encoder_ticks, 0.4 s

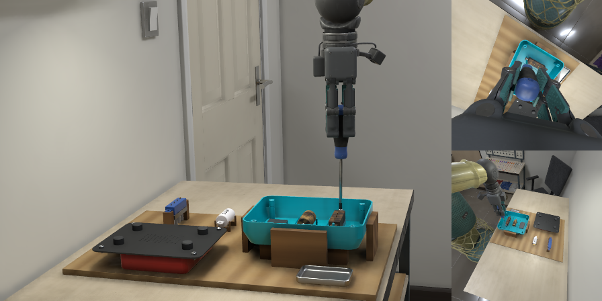R joints 143 28 62 119 -48 -73 63, 535 -1 1096, 1 -1 -100, -16 99 -1, 31. Torso joints 526. Base. Camera 395 1362 1339, 25 -95 -20, -97 -25 -4
3679,2363,2756,3399,1504,1216,2768,31,526,0,0,2048

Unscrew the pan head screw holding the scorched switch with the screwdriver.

3571,2406,2872,3399,1437,1140,2229,0,527,0,0,2048
